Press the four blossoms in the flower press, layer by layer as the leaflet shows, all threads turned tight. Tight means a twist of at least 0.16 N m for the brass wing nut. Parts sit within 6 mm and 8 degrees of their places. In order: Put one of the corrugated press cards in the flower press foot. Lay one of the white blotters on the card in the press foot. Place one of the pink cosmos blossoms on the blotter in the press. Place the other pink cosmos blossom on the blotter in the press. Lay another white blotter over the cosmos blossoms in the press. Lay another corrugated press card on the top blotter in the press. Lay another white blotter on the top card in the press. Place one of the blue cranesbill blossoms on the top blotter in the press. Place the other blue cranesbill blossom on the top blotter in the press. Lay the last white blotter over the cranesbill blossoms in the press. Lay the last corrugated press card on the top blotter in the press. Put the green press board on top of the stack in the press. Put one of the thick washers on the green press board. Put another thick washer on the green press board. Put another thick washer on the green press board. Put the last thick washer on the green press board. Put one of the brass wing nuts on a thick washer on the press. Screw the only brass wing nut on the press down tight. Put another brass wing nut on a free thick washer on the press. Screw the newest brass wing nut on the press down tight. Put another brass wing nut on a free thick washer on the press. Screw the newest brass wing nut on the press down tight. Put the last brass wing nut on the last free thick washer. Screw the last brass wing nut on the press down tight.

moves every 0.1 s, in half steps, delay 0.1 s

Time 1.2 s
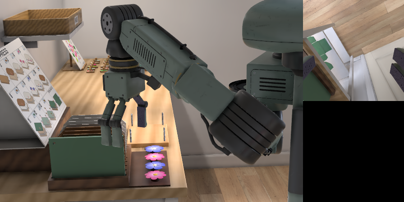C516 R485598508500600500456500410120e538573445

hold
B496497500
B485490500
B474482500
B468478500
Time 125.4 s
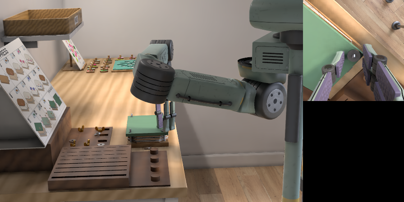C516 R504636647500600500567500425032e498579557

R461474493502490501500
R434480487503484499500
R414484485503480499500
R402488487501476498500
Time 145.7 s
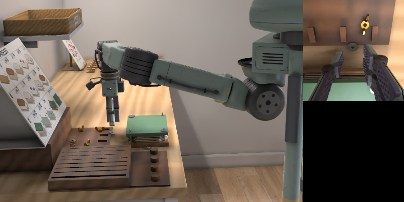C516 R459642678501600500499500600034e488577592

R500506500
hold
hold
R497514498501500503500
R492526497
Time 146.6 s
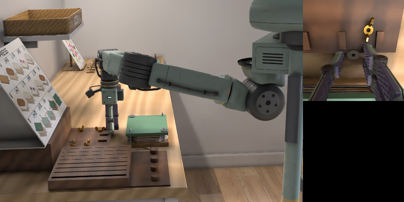C516 R458649677499600500499500600034e487580592

hold
hold
R500502500500500500486
hold
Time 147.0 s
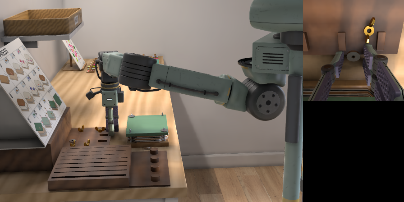C516 R458650677499600500499500600033e487580592

hold
hold
R500502500
hold
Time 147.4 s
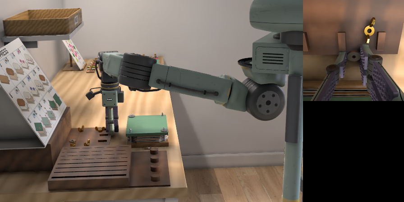C516 R458650677498600500499500600022e487580592

hold
R512500501
R522498500
R526500501
R522502500500500500512
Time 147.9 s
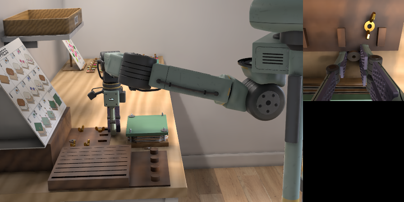C516 R460650677499600500499500600022e487580591

R514502500
hold
hold
R500496500
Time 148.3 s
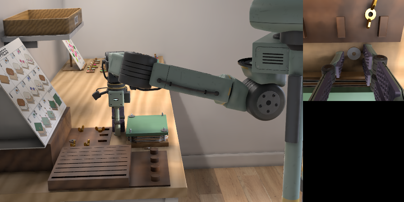C516 R463650677498600500499500600034e487579590

R500484500
R500472500
R498470499
R498476499
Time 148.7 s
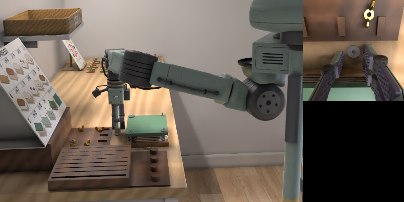C516 R463646677498600500499500600034e488577590

R499486502
hold
hold
hold
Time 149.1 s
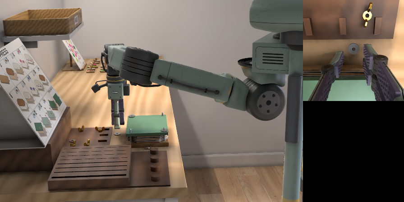C516 R463644678499600500499500600034e488576590

R498500499500498500500
R498500499500496500500
hold
hold
R502514501500498500500
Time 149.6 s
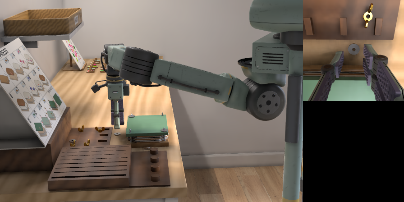C516 R463644677499600500497500600034e488576590

R502528501
R499532502
R500526500
R500520500
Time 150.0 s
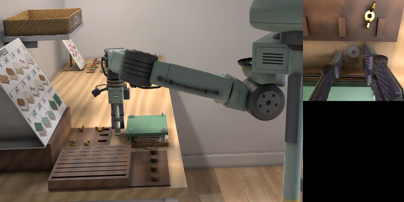C516 R463649678499600500496500600034e488579591

R500512500
hold
hold
R500500500500500500490
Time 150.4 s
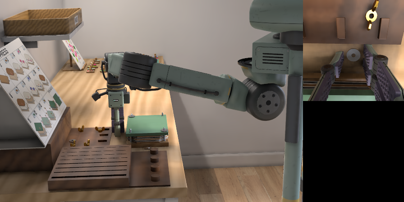C516 R463651678499600500496500600034e487579591

R500500500500500500485
hold
hold
hold
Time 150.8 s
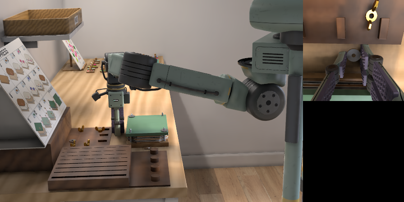C516 R463651678499600500496500600023e487579591

hold
R500500500500500500496
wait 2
R500480500
R497456501
R487428505503500499500
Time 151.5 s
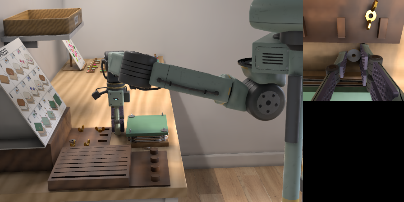C516 R463648678499600500496500600022e488579591

R482414512506500499500
R499414519e507478512
R530424523500502500500e500494517
R564448524496502499500e500494522
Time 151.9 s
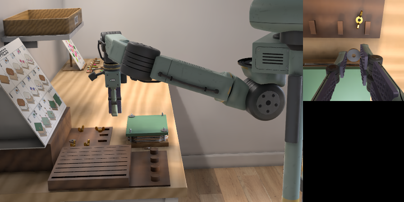C516 R464629681499600503497497600022e489573593

R587468525492502497500
R601478523
R608482523495502497500e503492521
R606486522e495510521
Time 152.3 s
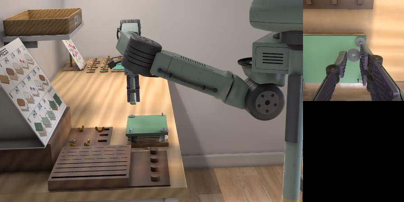C516 R481624686500600499498501600022e490570596

R599490519500500500500e498502521
R585496514502498501500
R568500510503496499500
R539514507
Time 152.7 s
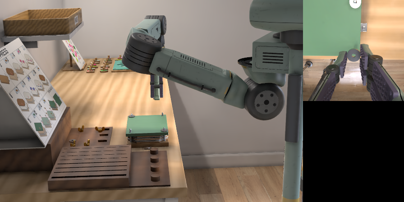C516 R501622689499600499497501600022e490569600

R515522503
R502518501
R500506500
hold
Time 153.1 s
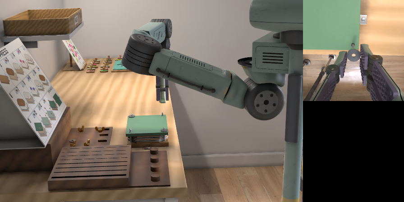C516 R504625690500600500497500600022e490570601

hold
R498520499
R497538498502502501500
R498546499
R500540500
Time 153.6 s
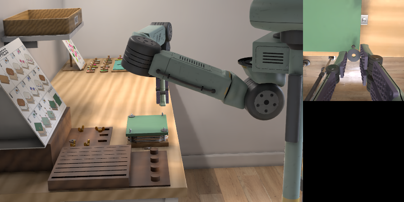C516 R504629690500600500497500600022e489572600

R501532498
R500520500
R500510500
hold
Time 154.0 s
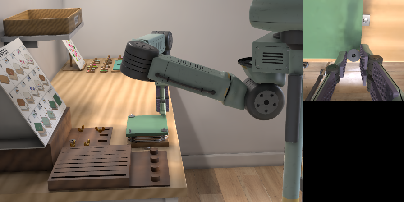C516 R504636689499600501497499600022e488574600

hold
hold
R500506500
R500512500500500500510
R500510500
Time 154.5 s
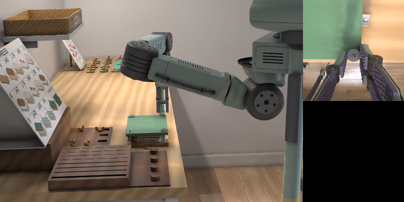C516 R504637689499600501497499600022e488575600

hold
hold
hold
hold
R500480500
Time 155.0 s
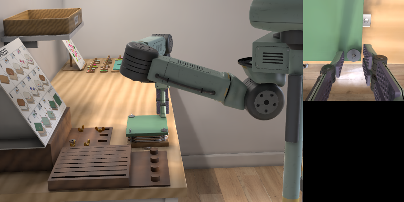C516 R504638689499600501497499600032e488575600

R497464498500504500500
R489466495499514502500
R480478494499524502500
R468486490500540500500
